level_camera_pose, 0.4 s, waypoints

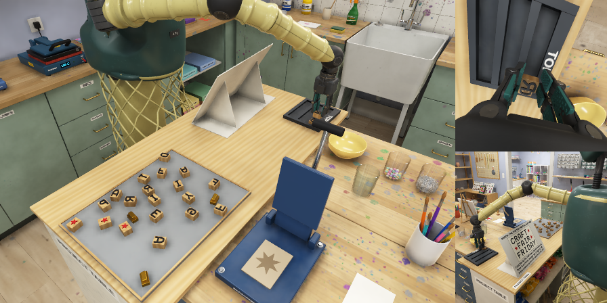R 398 704 1186, -1 100 0, 76 1 -65, 33. Base. Camera 770, 0 62 79, 100 0 0
R600676547499600500576501435033 B500500500

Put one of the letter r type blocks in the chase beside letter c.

R600679547500600500576500435024
